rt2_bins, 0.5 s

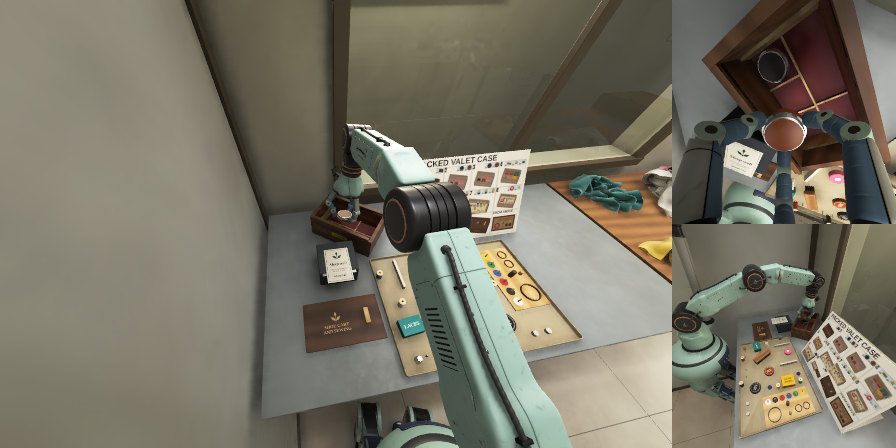R 581 234 117, -20 9 -98, 9 -99 -11, 48, tips 0 -31 146, 27 16 146, -28 16 146. Base. Camera 51 217 665, 66 6 -75, 9 -100 0

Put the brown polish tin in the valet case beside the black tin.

0 128 128 79 130 130 130 196 128 128 128 128 128 128 128 128 128 128 128 128
